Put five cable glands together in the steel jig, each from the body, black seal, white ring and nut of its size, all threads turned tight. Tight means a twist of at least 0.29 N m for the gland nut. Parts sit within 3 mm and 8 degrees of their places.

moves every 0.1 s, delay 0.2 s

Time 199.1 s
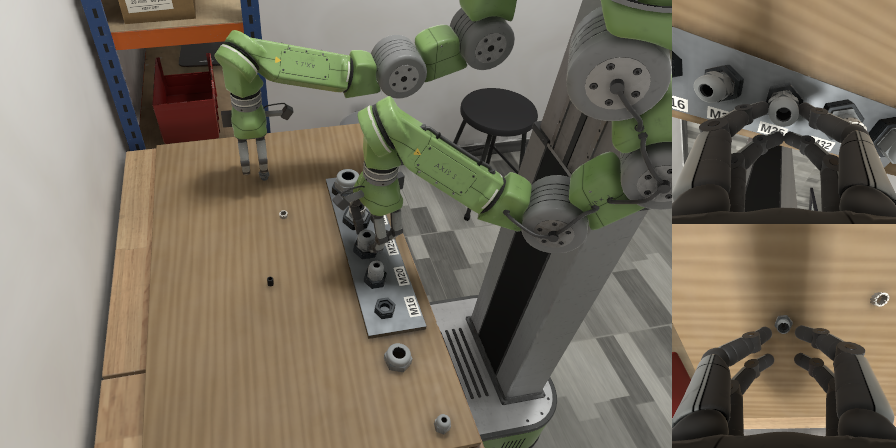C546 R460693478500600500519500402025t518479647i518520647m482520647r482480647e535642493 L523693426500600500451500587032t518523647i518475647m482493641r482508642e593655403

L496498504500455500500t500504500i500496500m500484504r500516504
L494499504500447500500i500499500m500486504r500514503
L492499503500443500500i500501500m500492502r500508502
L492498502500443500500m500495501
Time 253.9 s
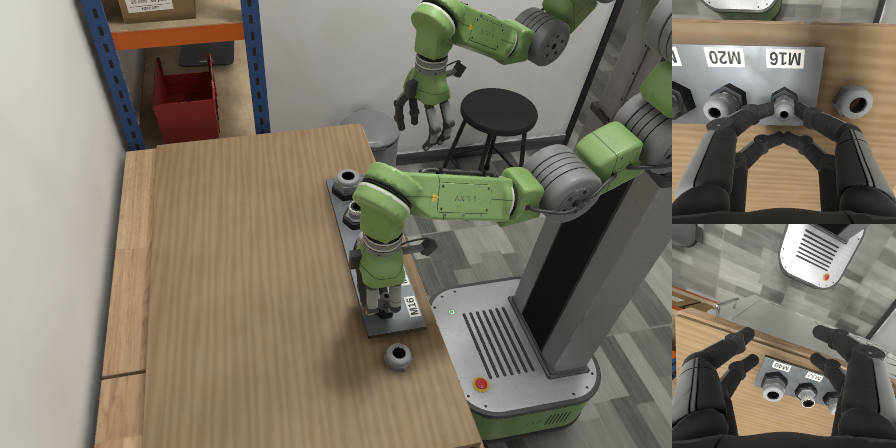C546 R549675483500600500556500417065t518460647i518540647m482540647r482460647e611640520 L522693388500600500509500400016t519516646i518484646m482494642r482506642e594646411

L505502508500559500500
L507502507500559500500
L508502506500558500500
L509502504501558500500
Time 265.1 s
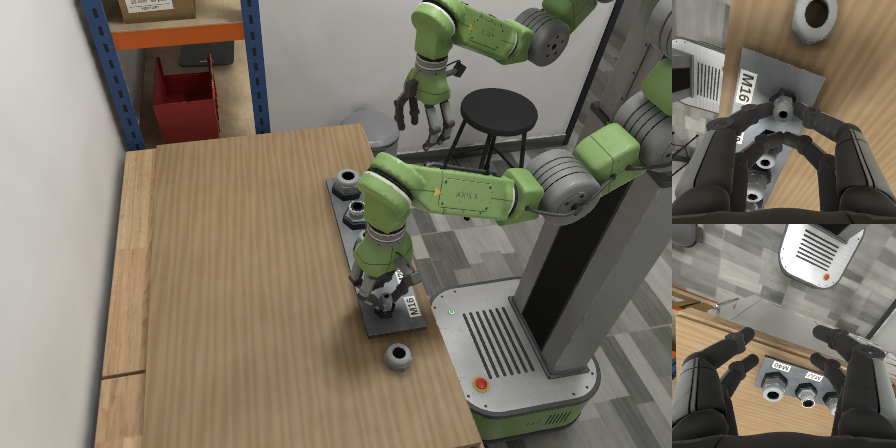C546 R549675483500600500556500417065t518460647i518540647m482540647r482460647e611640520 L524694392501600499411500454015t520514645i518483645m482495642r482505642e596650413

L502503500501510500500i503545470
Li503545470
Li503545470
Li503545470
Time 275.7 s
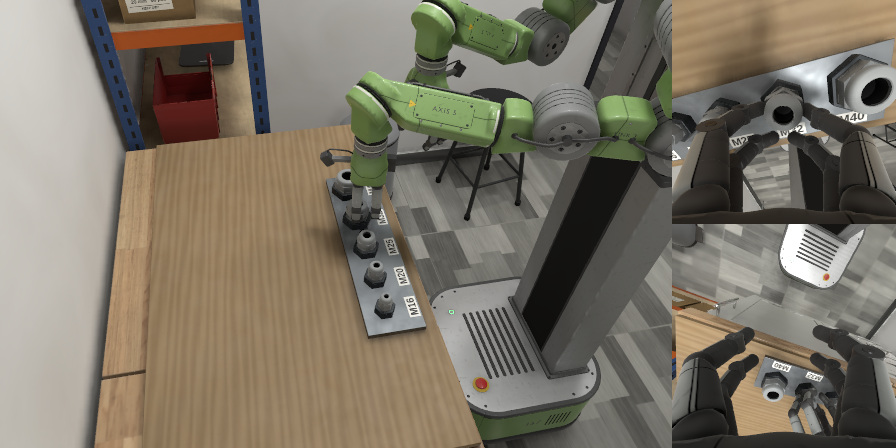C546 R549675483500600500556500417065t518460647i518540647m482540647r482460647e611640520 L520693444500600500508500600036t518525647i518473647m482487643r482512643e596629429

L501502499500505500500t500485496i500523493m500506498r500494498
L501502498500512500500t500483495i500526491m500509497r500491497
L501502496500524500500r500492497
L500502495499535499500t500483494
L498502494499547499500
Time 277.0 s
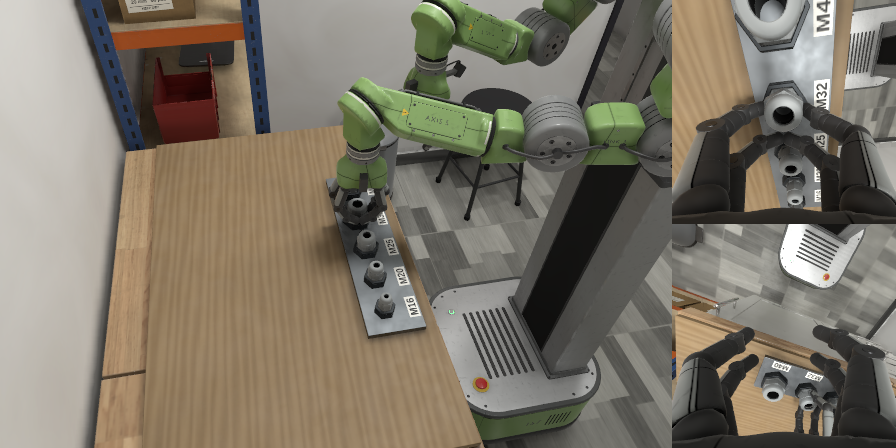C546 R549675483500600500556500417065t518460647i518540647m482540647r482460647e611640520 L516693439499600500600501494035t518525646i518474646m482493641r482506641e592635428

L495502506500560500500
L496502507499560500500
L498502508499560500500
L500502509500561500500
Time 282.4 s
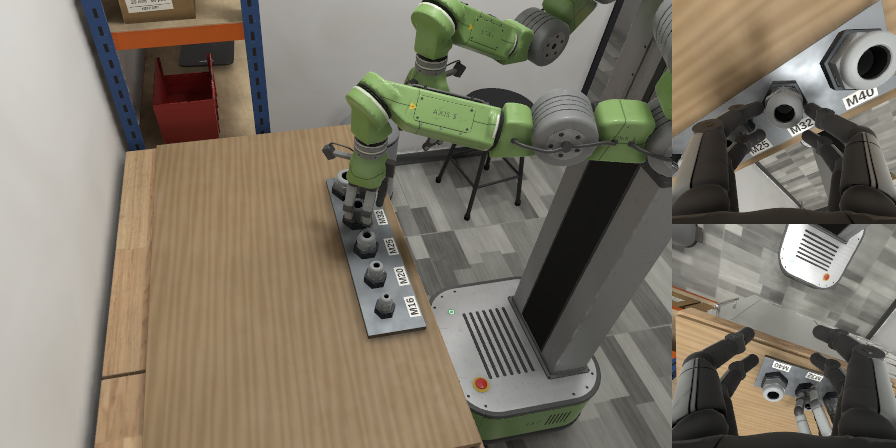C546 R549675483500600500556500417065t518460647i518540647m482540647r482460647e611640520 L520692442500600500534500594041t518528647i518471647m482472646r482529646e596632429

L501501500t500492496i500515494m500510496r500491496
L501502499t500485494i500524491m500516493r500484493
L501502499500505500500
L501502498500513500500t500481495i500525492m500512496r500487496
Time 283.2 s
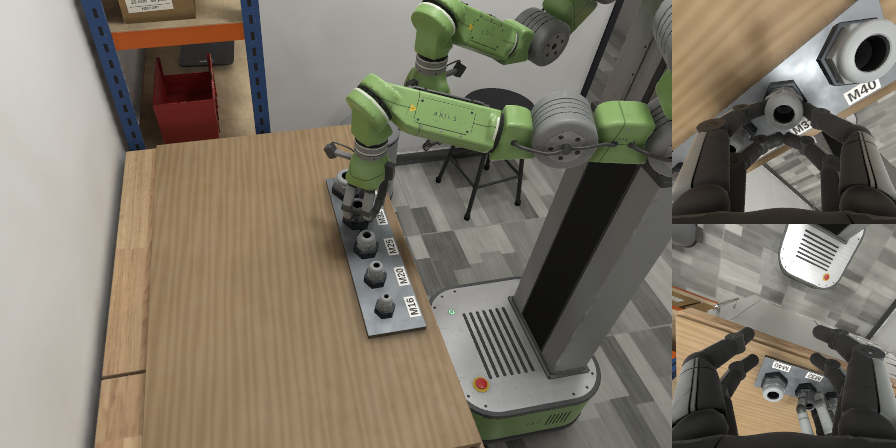C546 R549675483500600500556500417065t518460647i518540647m482540647r482460647e611640520 L520693442499600500551500586035t518525646i518474646m482494641r482506640e596633429

L493502495500562500500
L492502497500563500500
L491502500500563500500
L491502502500563500500
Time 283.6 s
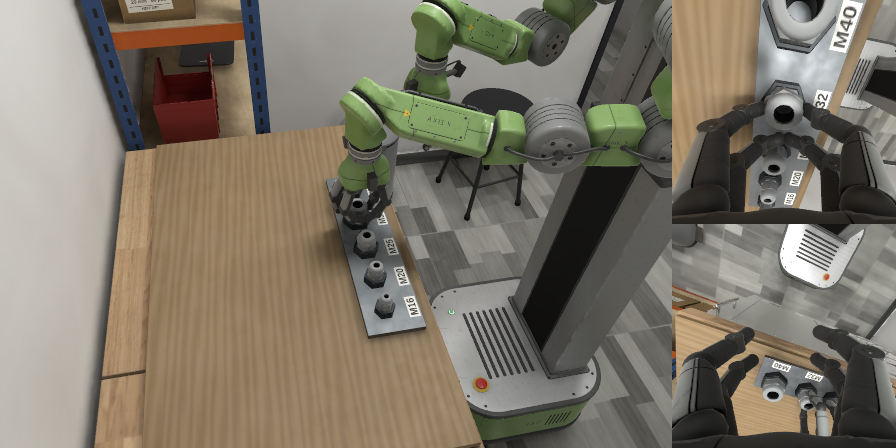C546 R549675483500600500556500417065t518460647i518540647m482540647r482460647e611640520 L517693439500600500597500523035t518525646i518474646m482494641r482507641e593636428

L492502504499563500500
L493502506499563500500
L495502508500563500500
L497502509500563500500
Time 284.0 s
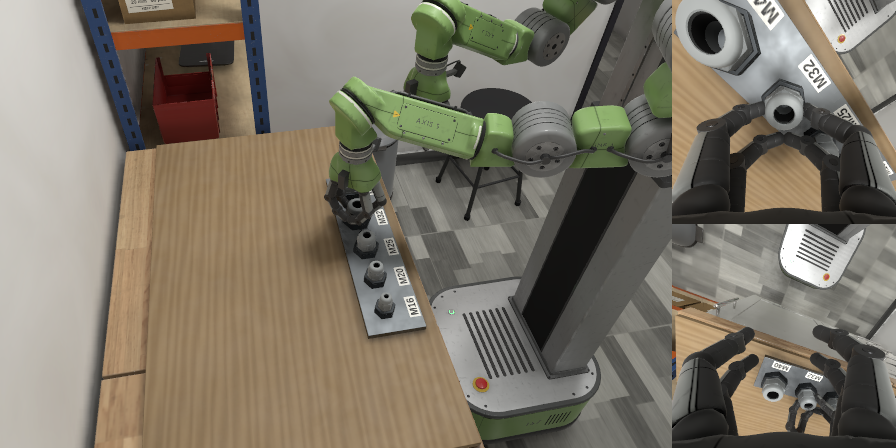C546 R549675483500600500556500417065t518460647i518540647m482540647r482460647e611640520 L513693440500600500579500438035t518525646i518474646m482494641r482507641e589638429

L499502509500563501500
L501502510500563501500
L503502510500563500500
L505502509500563500500
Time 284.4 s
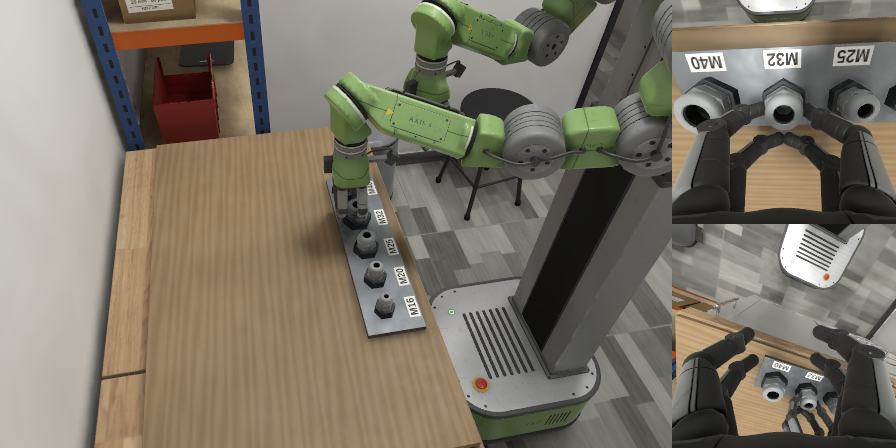C546 R549675483500600500556500417065t518460647i518540647m482540647r482460647e611640520 L511693444500600500502500400035t518525646i518474646m482494641r482507641e586640430

L507502508500563500500
L509502507500563500500
L510502505500563500500
L511502503501563500500
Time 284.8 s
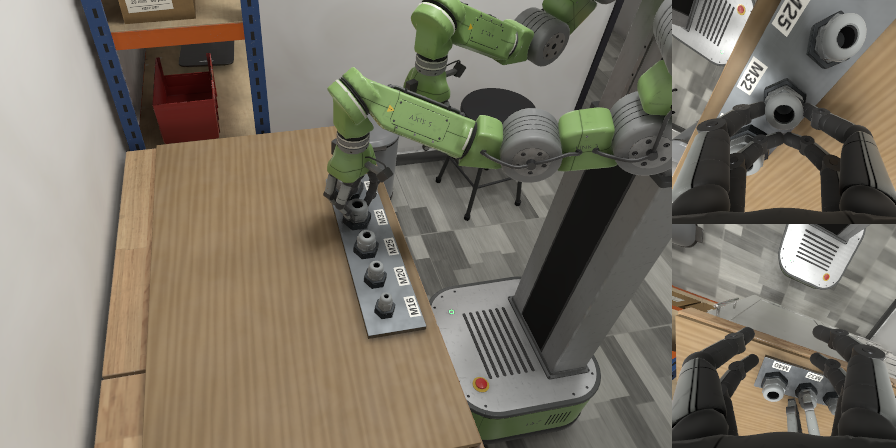C546 R549675483500600500556500417065t518460647i518540647m482540647r482460647e611640520 L513693447500600500423500436035t518525646i518474646m482494641r482507641e587643432

L511502500501563500500
L511502498500561500500
L510502497500555500500
L508503496500546500500
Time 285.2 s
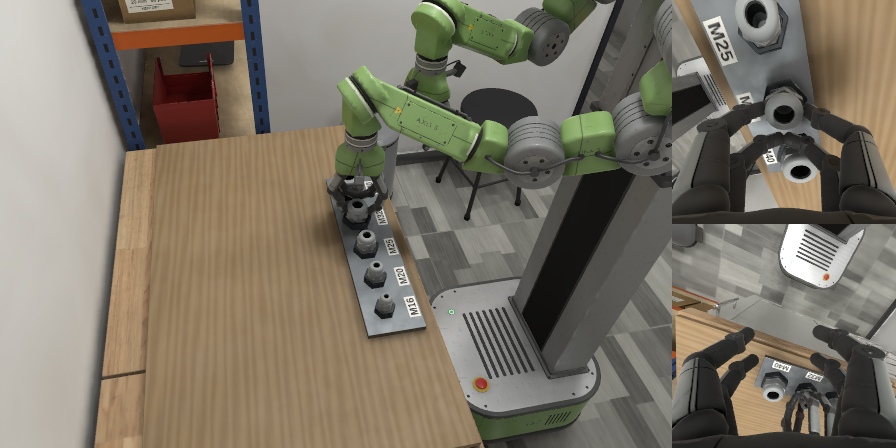C546 R549675483500600500556500417065t518460647i518540647m482540647r482460647e611640520 L516693448500600500402500519035t518525646i518474646m482494641r482507641e589647432

L506502497501533500500
L504502498500522500500
L503502498500511499500
L502502499
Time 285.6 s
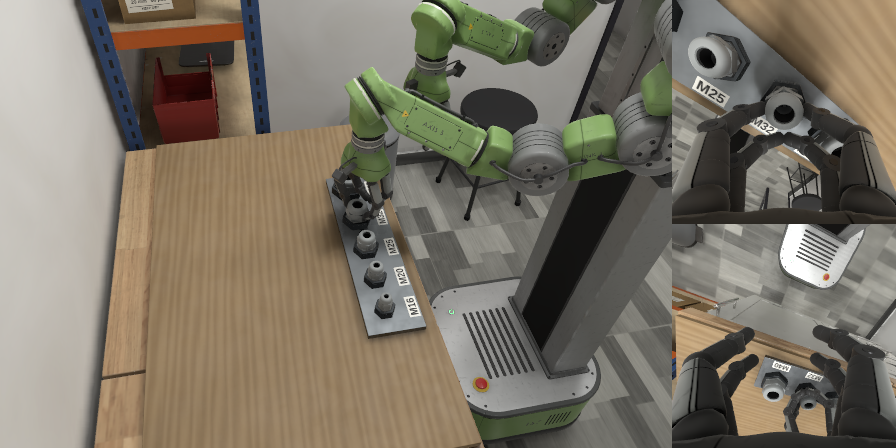C546 R549675483500600500556500417065t518460647i518540647m482540647r482460647e611640520 L519693447499600500428500569035t518525646i518474646m482494641r482507641e592651431

Le498512500
hold
hold
Le500506499
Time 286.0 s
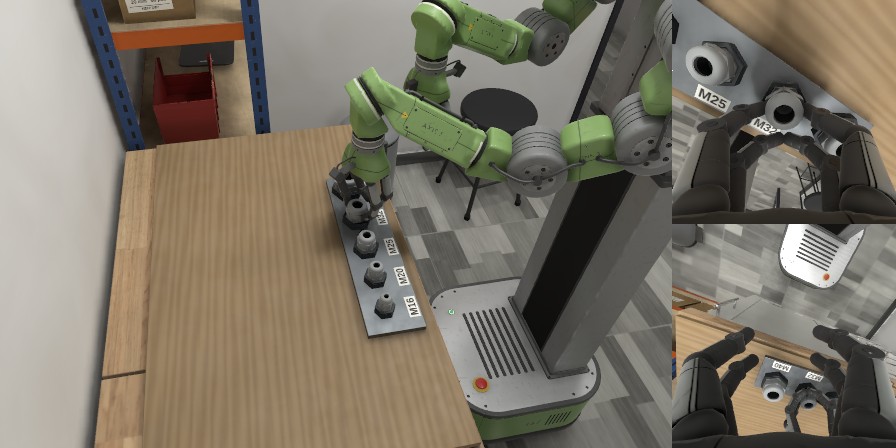C546 R549675483500600500556500417065t518460647i518540647m482540647r482460647e611640520 L519693447500600500432500574035t518525646i518474646m482494641r482507641e591652431

hold
hold
Lt500487496i500519494m500503499r500497499
L502501500t500495499i500507499m500501500r500499500
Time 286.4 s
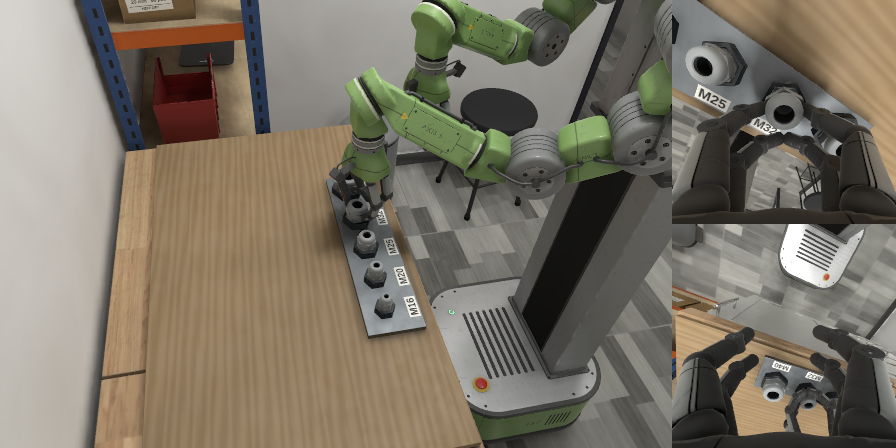C546 R549675483500600500556500417065t518460647i518540647m482540647r482460647e611640520 L519693447500600500432500573035t518525646i518474646m482494641r482507641e591653431

L502500500t500501500i500499500m500499500r500501500
L501500500t500501500i500499500m500499500r500501500
L501499500500496500500t500501500i500498500m500498500r500502500
L500497501500490500500t500502500i500498500m500497500r500503500
L499497502500479500500t500506500i500495500m500491502r500509502
L497496503500467501500t500508500i500493500m500481504r500519504
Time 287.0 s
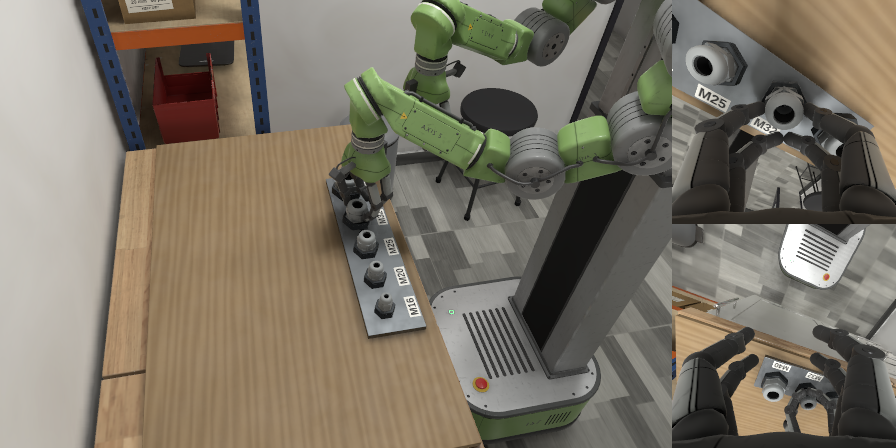C546 R549675483500600500556500417065t518460647i518540647m482540647r482460647e611640520 L519693447500600500431500572040t518527646i518472647m482492641r482508641e591653431

L495498502500455500500t500505500i500496500m500481504r500519504e496494501
L493498502500447500500t500501500i500499500m500484503r500515503e493493501
L492498501500444500500t500498500r500509502e492493501
L492498500500443501500m500495501e494491500
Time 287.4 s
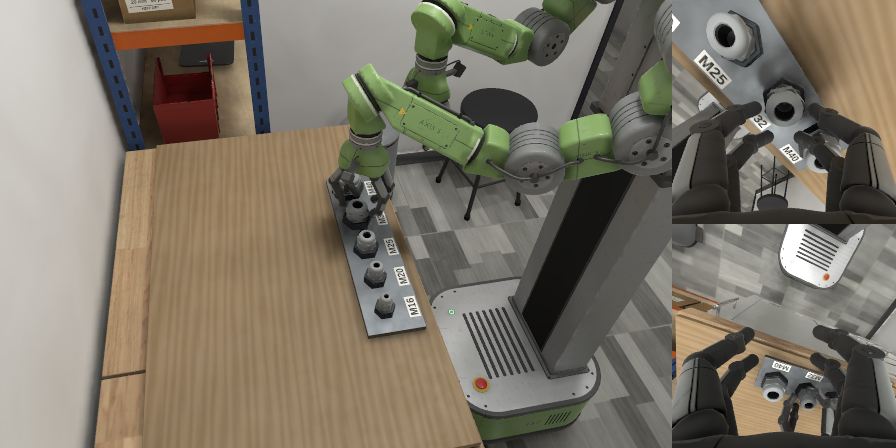C546 R549675483500600500556500417065t518460647i518540647m482540647r482460647e611640520 L518692448500600500407500535052t518535646i518466647m482477645r482523645e590650432

L493499497500443500500t500499500
L493499495500442500500
L495499494500443500500r500501500
L496499493500442501500
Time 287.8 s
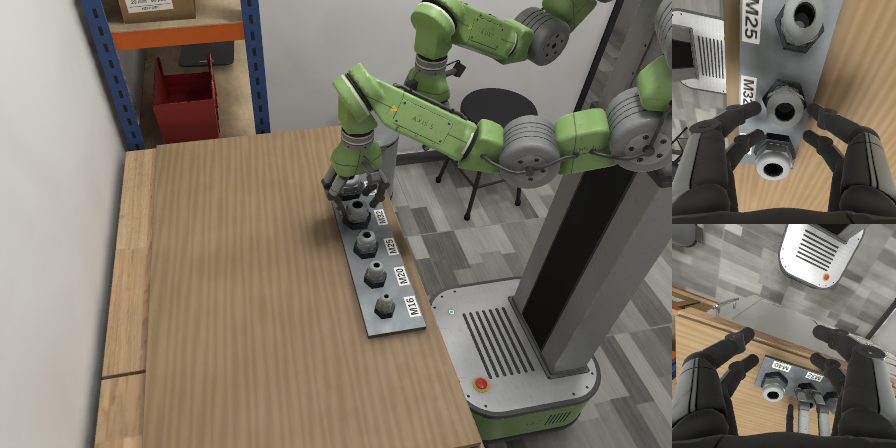C546 R549675483500600500556500417065t518460647i518540647m482540647r482460647e611640520 L514692448500600500410500456050t518533647i518467647m482468646r482532646e587647432

L497499492500443501500
L499500491500443500500
L501499491500442500500
L502499492500442500500
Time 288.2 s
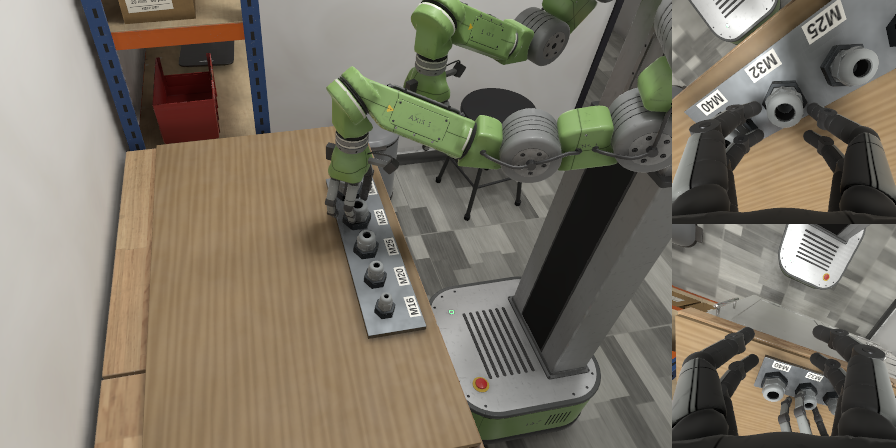C546 R549675483500600500556500417065t518460647i518540647m482540647r482460647e611640520 L512692445500600500471500404050t518533647i518467647m482468646r482533646e586643431

L504499492500443500500
L506499493500443500500e505497497
L508500494500442500500
L508499495500443500500
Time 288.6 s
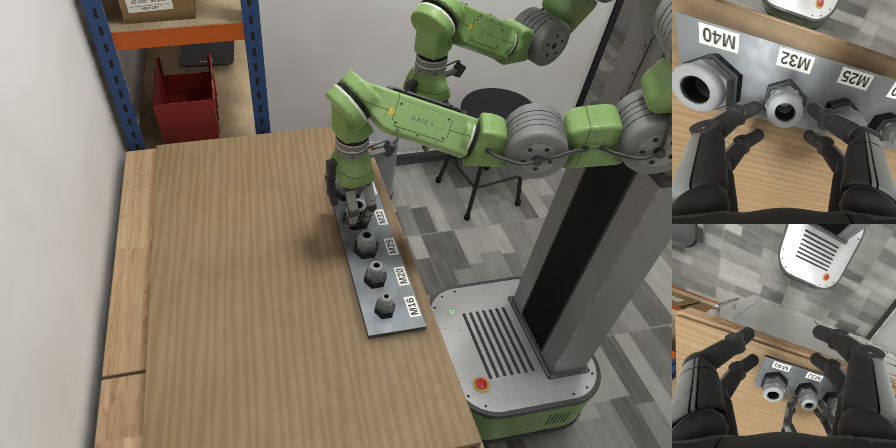C546 R549675483500600500556500417065t518460647i518540647m482540647r482460647e611640520 L512692442500600500551500414050t518533647i518467647m482468646r482533646e587639430

L509499496500443500500
L510500498500443500500
L510500501500442500500
L509500502500442500500
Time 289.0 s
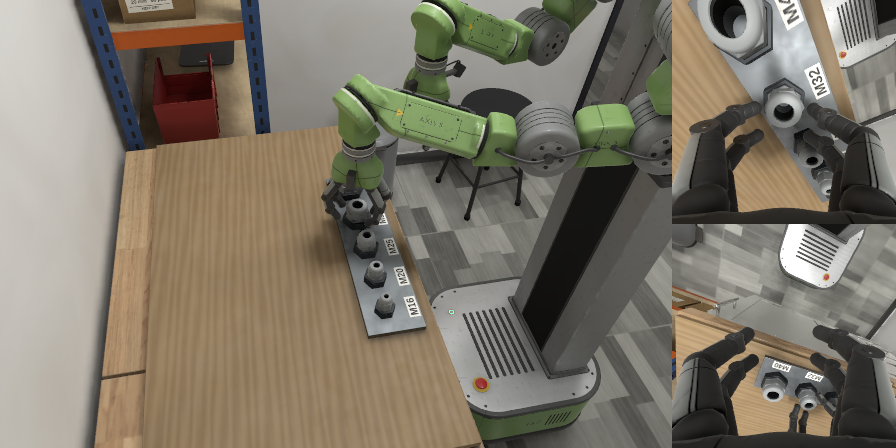C546 R549675483500600500556500417065t518460647i518540647m482540647r482460647e611640520 L515692439500600500598500479050t518533647i518467647m482468646r482533646e591637428

L509500504500443500500
L508501505500444500500
L506502506500451500500e503497501
L505502505500459500500t500497500i500503500m500502500r500497500
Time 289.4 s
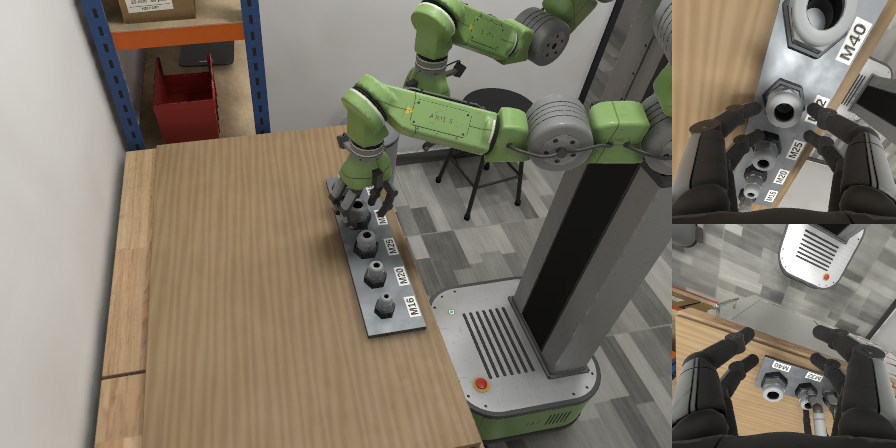C546 R549675483500600500556500417065t518460647i518540647m482540647r482460647e611640520 L518692440500600500581500558050t518533647i518467647m482468646r482533646e595634428

L503501504500470500500t500492500i500508500m500508500r500492500
L502499503500481500500t500488500i500512500m500512500r500488500
L501500501500491500500t500492500i500508500m500508500r500492500e499502500
L501500500500497500500t500497499i500507498m500505499r500495499
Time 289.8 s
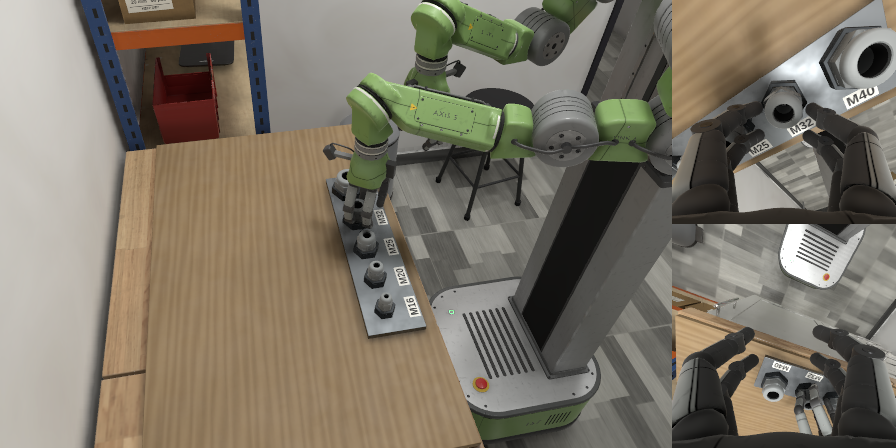C546 R549675483500600500556500417065t518460647i518540647m482540647r482460647e611640520 L520693442500600500534500594044t518530647i518469647m482470646r482530647e596632429

L501501500t500491496i500516494m500510496r500489496
L501502500500501500500t500485494i500524491m500518492r500482492
L501502499500506500500i500523492m500515494
L500501498500513500500t500482495i500525492m500512496r500488496
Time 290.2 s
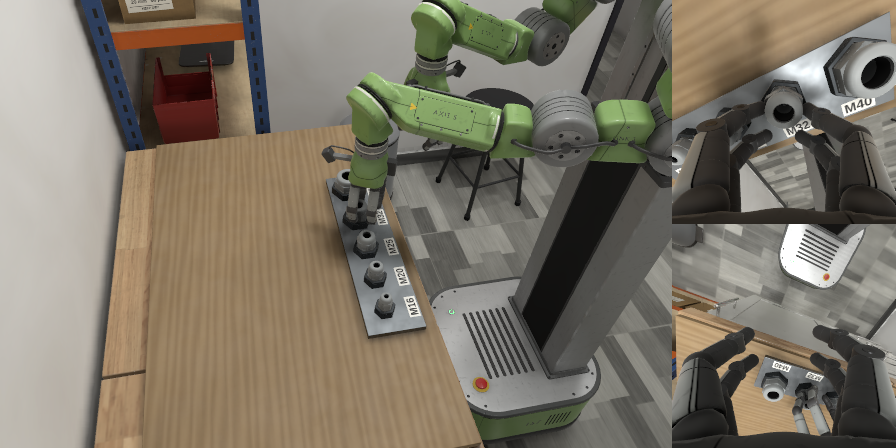C546 R549675483500600500556500417065t518460647i518540647m482540647r482460647e611640520 L520693443500600500526500596037t518526647i518473647m482480645r482520645e596633429

L499501496500525500500m500505499r500495499
L498502495500536500500
L496502494500549500500
L494502494500558500500
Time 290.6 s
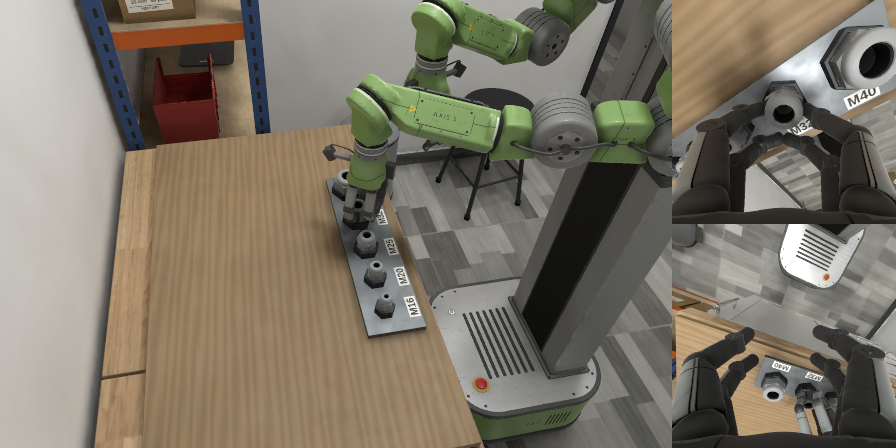C546 R549675483500600500556500417065t518460647i518540647m482540647r482460647e611640520 L520693442500600500544500590035t518525646i518474646m482493640r482506640e596633429

Re500499500 L492502495500563500500e491511500
L491502498500564500500
L492502500499563500500
L492502502499563500500
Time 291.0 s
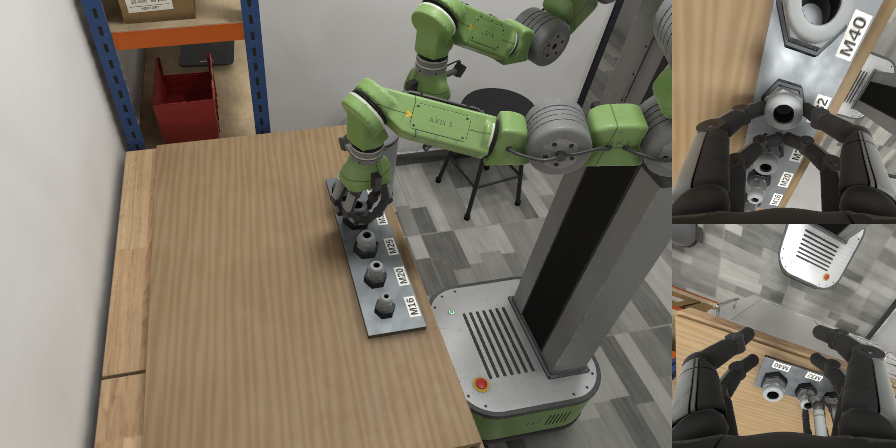C546 R549675483500600500556500417065t518460647i518540647m482540647r482460647e611640520 L517693440499600501594500534035t518525646i518474646m482493641r482506640e594636428

L492502504499563500500
L494502506500564500500
L495502508500564500500
L497502509500564500500
